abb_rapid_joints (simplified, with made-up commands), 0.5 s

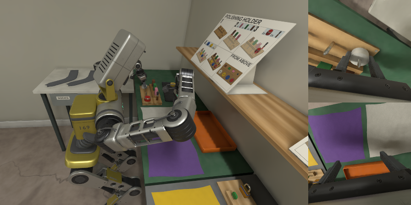R joints 125 28 -96 96 -58 97 -111, 394 -86 185, 0 0 -100, 0 100 0, 110. L joints 87 109 -81 114 89 -78 16, 322 518 30, 30 6 -95, -19 98 0, 49. Torso joints 239. Base. Camera 95 -673 661, 22 80 -55, 97 -22 8
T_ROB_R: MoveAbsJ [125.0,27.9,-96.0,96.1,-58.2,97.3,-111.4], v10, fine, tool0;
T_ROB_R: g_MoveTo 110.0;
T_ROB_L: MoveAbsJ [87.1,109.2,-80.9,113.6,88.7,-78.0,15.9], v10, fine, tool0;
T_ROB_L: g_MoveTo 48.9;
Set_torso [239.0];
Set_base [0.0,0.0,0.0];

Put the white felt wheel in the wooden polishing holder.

T_ROB_L: MoveAbsJ [86.8,109.3,-81.4,113.7,88.5,-77.2,15.9], v10, fine, tool0;
T_ROB_L: g_MoveTo 63.9;
Set_base [-0.1,0.0,0.0];
